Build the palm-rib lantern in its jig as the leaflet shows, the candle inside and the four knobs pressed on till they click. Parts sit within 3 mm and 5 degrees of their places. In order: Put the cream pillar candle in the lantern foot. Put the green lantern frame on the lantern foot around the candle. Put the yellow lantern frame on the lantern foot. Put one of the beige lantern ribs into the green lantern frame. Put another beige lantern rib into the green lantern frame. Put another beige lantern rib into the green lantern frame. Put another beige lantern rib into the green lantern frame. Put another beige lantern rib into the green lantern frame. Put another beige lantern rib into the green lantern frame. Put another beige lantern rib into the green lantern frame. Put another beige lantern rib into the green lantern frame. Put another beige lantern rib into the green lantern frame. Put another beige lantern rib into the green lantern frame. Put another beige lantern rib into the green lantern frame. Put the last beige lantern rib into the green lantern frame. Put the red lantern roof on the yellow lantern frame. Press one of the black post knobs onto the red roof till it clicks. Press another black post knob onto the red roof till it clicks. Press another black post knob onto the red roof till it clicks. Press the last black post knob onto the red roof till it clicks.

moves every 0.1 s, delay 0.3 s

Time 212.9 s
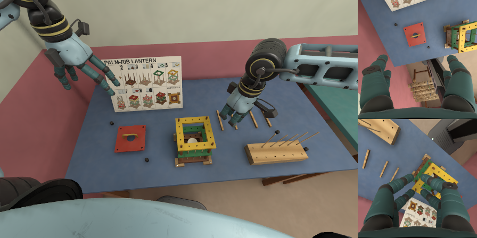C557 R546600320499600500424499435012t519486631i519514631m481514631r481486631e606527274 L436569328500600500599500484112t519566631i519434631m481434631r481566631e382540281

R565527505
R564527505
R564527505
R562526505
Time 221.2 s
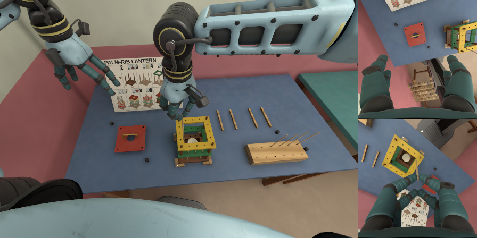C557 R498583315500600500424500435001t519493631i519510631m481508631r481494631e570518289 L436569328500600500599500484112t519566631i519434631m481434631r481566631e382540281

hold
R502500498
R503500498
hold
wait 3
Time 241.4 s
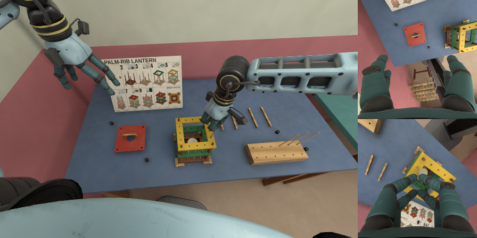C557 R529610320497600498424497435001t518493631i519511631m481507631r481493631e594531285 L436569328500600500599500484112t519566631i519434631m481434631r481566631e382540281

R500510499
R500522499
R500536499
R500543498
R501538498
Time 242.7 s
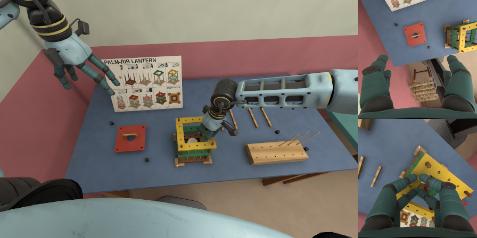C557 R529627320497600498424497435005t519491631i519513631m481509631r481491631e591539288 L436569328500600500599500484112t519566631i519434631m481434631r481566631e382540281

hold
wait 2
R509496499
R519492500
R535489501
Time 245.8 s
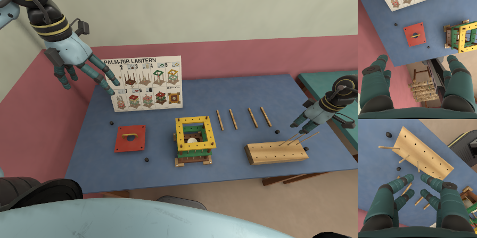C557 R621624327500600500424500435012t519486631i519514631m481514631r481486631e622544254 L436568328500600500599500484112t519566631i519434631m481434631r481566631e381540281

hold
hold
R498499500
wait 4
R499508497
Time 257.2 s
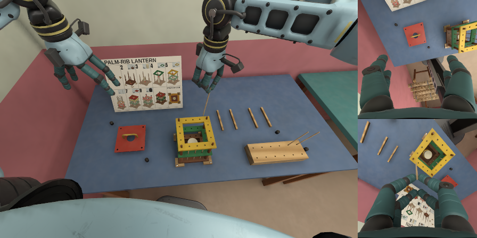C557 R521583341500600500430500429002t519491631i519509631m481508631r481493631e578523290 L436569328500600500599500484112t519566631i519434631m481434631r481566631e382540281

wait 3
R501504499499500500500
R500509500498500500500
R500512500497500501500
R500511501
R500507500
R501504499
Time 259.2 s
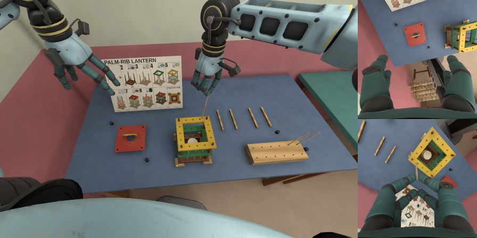C557 R520587342499600497430497429002t519491631i519509631m481508631r481493631e576526291 L436569328500600500599500484112t519566631i519434631m481434631r481566631e382540281

R499510498
R501523498
R501536499
R501543499
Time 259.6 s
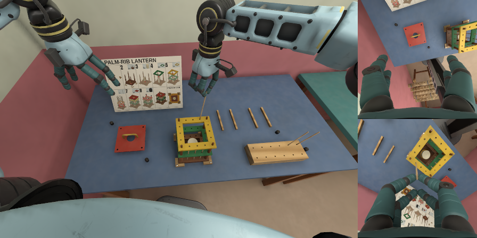C557 R518588342499600496430496429002t519491631i519509631m481508631r481493631e575526292 L436569328500600500599500484112t519566631i519434631m481434631r481566631e382540281

R501543499
R501535499
R501526498
R501517498
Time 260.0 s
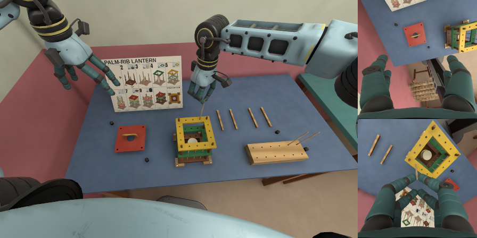C557 R518599342499600495430496429002t519491631i519509631m481508631r481493631e575531293 L436569328500600500599500484112t519566631i519434631m481434631r481566631e382540281

R501513498
R501509499
R501506499501500500500
hold
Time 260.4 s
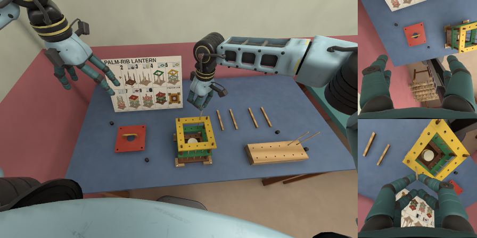C557 R518608342499600495430496429002t519491631i519509631m481508631r481493631e574535294 L436569328500600500599500484112t519566631i519434631m481434631r481566631e382540280

hold
hold
hold
R501510499
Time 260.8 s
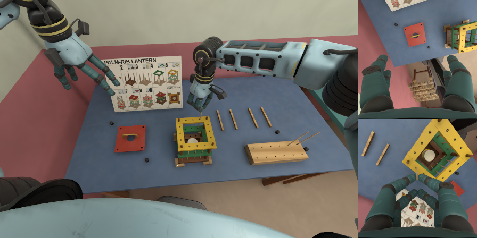C557 R518610342499600496430497429002t519491631i519509631m481508631r481493631e574536294 L436569328500600500599500484112t519566631i519434631m481434631r481566631e382540280

R501522499
R501536499
R501542499
R502539499e493519503
R501529499t500501500e494514502
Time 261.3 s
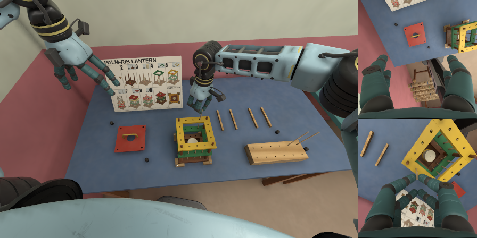C557 R518614342500600496430497429002t519491631i519509631m481508631r481493631e574538295 L436569328500600500599500484112t519566631i519434631m481434631r481566631e382540281

R501516499i500499500r500501500e496507501
Rt500499500i500501500m500501500r500499500
Rt500496500i500503500m500504500r500496500
Rt500495500i500505500m500505500r500495500
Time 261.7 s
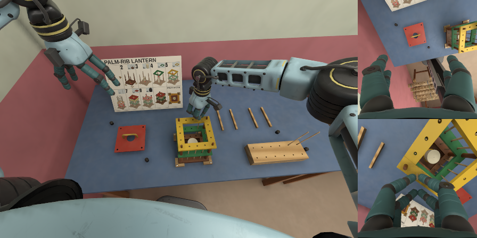C557 R518626342499600496430497429002t519491631i519509631m481508631r481493631e572544295 L436569328500600500599500484112t519566631i519434631m481434631r481566631e382540280

Ri500504500
Rt500497500
Rt500498500
Rt500498500
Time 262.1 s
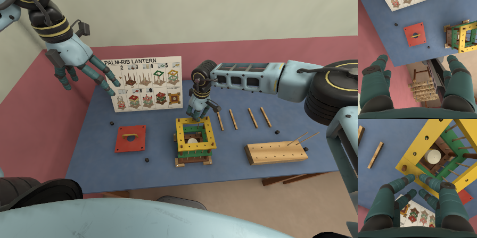C557 R518628342499600496430497429008t519487631i519512631m481511631r481490631e572545296 L436569328500600500599500484112t519566631i519434631m481434631r481566631e382540281

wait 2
R501489498
R503479498
R510477497t500501500m500501500r500498500
R520483496
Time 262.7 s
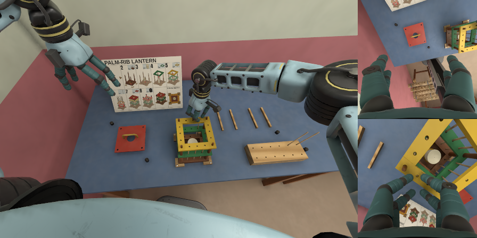C557 R518628342499600496430497429013t519485631i519514631m481513631r481488631e572545296 L436569328500600500599500484112t519566631i519434631m481434631r481566631e382540280

R536490494r500498500
R551493493500501500500m500501500
R563496491
R569499490500502500500
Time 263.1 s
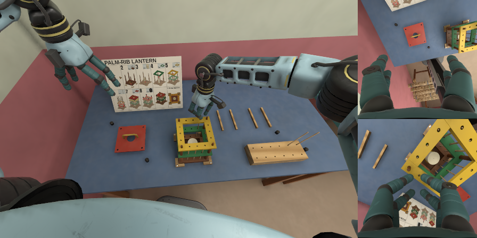C557 R522622342499600497430497429012t519485631i519514631m481513631r481487631e575541295 L436569328500600500599500484112t519566631i519434631m481434631r481566631e382540280

R571501489500502500500
R571502489
R571502489500502499500e539497470
R571502489
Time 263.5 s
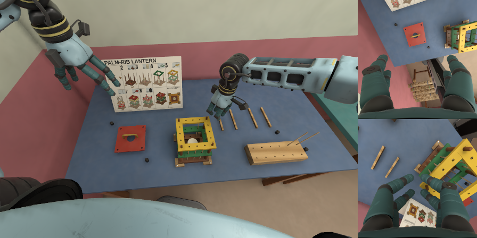C557 R541621339499600497429497430012t519486631i519514631m481514631r481486631e589539289 L436569328500600500599500484112t519566631i519434631m481434631r481566631e382540280

R571502489501502499500
R571502489
R571502488
R572502489500502499500
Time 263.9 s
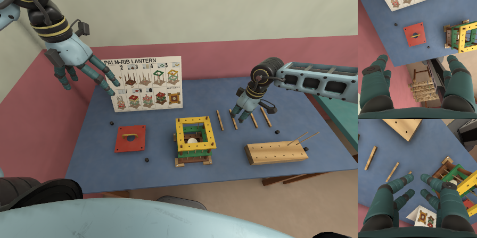C557 R565621336499600498428498431012t519486631i519514631m481514631r481486631e603538279 L436569328500600500599500484112t519566631i519434631m481434631r481566631e381540280

R571502489
R571502489501502499500
R571502489e514504476
R571502489501502499500e511504480
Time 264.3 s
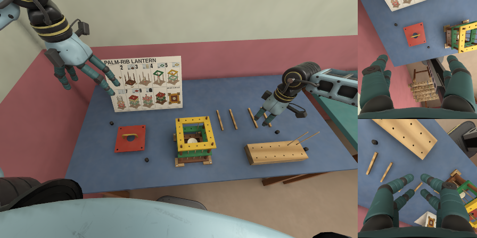C557 R588622334499600498427498432012t519486631i519514631m481514631r481486631e613539268 L436569328500600500599500484112t519566631i519434631m481434631r481566631e381540281

R570502489e508505485
R568502490e505505490
R559501491500501499500
R547501493
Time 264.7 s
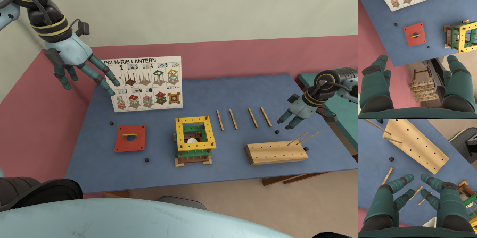C557 R611622331499600499425499433012t519486631i519514631m481514631r481486631e619541260 L436569328500600500599500484112t519566631i519434631m481434631r481566631e381540281

R528500495501501499500
hold
hold
R500499499
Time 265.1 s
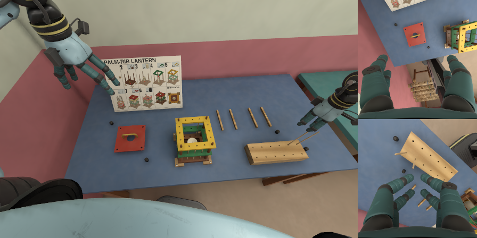C557 R630623328499600499425499434012t519486631i519514631m481514631r481486631e620543257 L436568328500600500599500484112t519566631i519434631m481434631r481566631e381540281

hold
hold
hold
hold
hold
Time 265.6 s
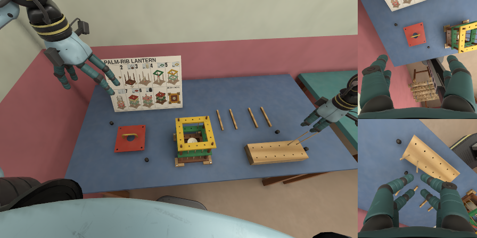C557 R632623328500600500424500435012t519486631i519514631m481514631r481486631e621543256 L436568328500600500599500484112t519566631i519434631m481434631r481566631e381540281

hold
R499499499
R498499499
hold
R498499499
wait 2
R499509499
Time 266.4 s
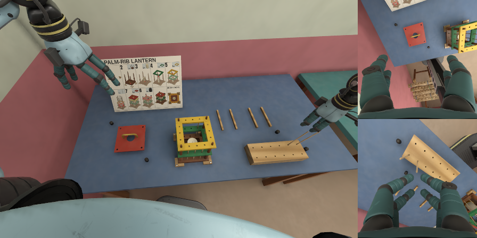C557 R632623328500600500424500435012t519486631i519514631m481514631r481486631e621543256 L436568328500600500599500484112t519566631i519434631m481434631r481566631e381540281

R499519500
R499525500
R500523500
R500516499
R500510498
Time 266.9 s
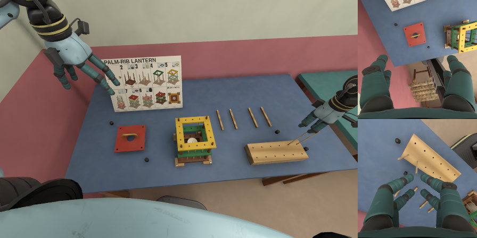C557 R632626328500600500424500435012t519486631i519514631m481514631r481486631e620544257 L436568328500600500599500484112t519566631i519434631m481434631r481566631e381540281

R499505498
hold
R499500499
hold
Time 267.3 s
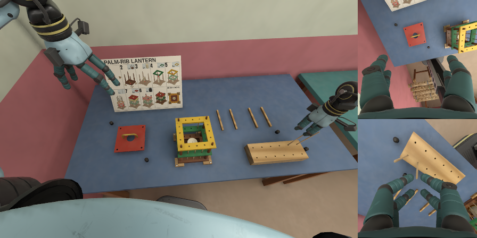C557 R632632328500600500424500435012t519486631i519514631m481514631r481486631e619546259 L436568328500600500599500484112t519566631i519434631m481434631r481566631e381540281

Rt500504501i500494500m500495500r500505500
hold
Rt500505500i500494500r500505500
Rt500506500i500494500m500495500r500505500
Rt500506500m500495500r500505500
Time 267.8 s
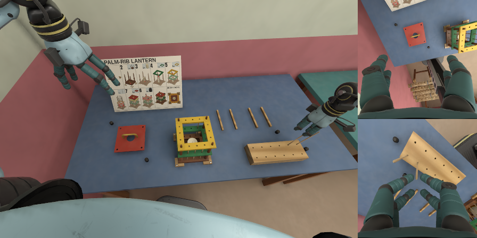C557 R632633328500600500424500435009t519487631i519512632m481513631r481488631e619546259 L436568328500600500599500484112t519566631i519434631m481434631r481566631e381540281

Rt500501500i500499499m500495500r500505500
Rt500502499i500495498m500498499r500502499
Rt500502498
R500500498
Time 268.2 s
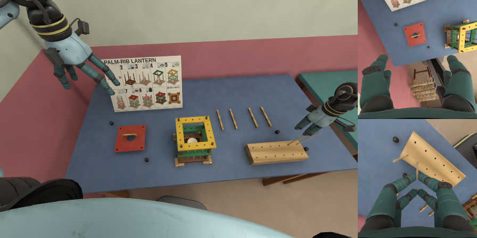C557 R632632328500600500424500435001t519492632i519509633m481507631r481493631e619546259 L436568328500600500599500484112t519566631i519434631m481434631r481566631e381540281

Rm500499499
R500499497
hold
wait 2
R499494498
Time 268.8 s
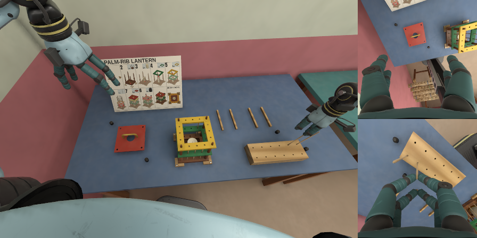C557 R632633328500600500424500435001t519491631i519508632m481507631r481493631e620546258 L436568328500600500599500484112t519566631i519434631m481434631r481566631e381540281

R499487498
R499478498
R498470499
R492462500
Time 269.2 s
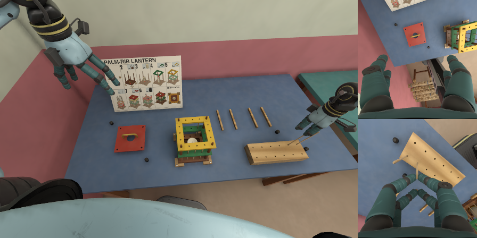C557 R632632328500600500424500435001t519491631i519508632m481507631r481493631e620546258 L436568328500600500599500484112t519566631i519434631m481434631r481566631e381540281

R482456501
R467458503
R454463504499499500500
R443470505e495484508
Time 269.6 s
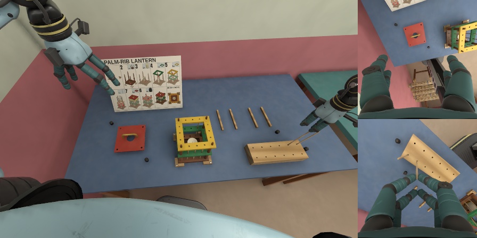C557 R630622328500600501424500435001t519491631i519508632m481507631r481493631e621543255 L436568328500600500599500484112t519566631i519434631m481434631r481566631e381540281

R438474506
R435476507499499500500
R434477506
R434477506500498501500
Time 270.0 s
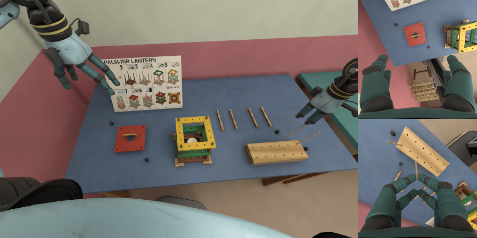C557 R616610329500600500425500434001t519491631i519508632m481507631r481493631e621539254 L436568328500600500599500484112t519566631i519434631m481434631r481566631e381540281

R434476506
R434476506500498501500
R434477506e479483527
R434477506e476482528
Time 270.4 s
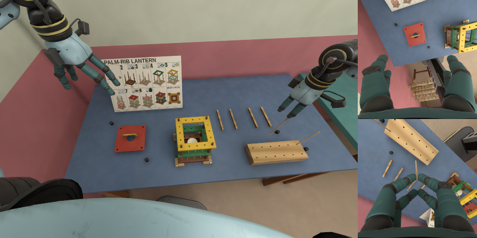C557 R595603332501600500426501433001t519491631i519508632m481507631r481493631e618534259 L436569328500600500599500484112t519566631i519434631m481434631r481566631e381540281

R434477506500499501500e473483529
R435477505e471484528
R435477505500498501500
R436477505
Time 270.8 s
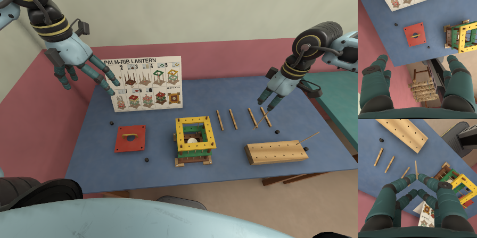C557 R573595334501600500426501432001t519491631i519508632m481507631r481493631e612529267 L436569328500600500599500484112t519566631i519434631m481434631r481566631e381540281

R435477506
R435478506500499501500
R435481506
R434485506500498501500
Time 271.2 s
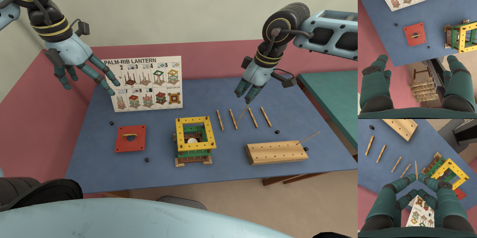C557 R552588336501600500428500431001t519491631i519508632m481507631r481493631e602524276 L436569328500600500599500484112t519566631i519434631m481434631r481566631e382540281

R434490506
R433496506501498501500
R435501505
R444503504
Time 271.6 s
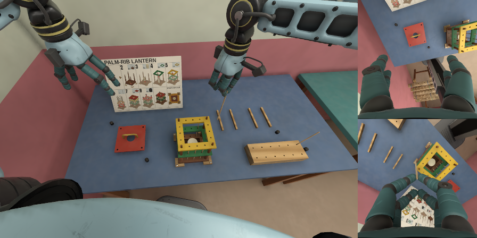C557 R531582338501600499428500430001t519491631i519508632m481507631r481493631e588521284 L436569328500600500599500484112t519566631i519434631m481434631r481566631e382540281

R456504503501499501500
R474503501
hold
R498500499
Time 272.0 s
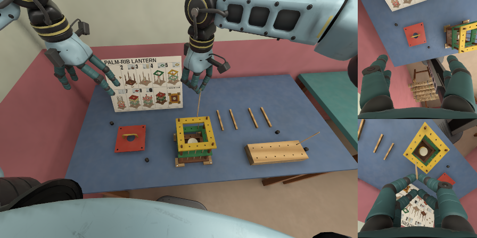C557 R510582340501600499429500429001t519491631i519508632m481507631r481493631e571522291 L436569328500600500599500484112t519566631i519434631m481434631r481566631e382540280

hold
hold
hold
hold
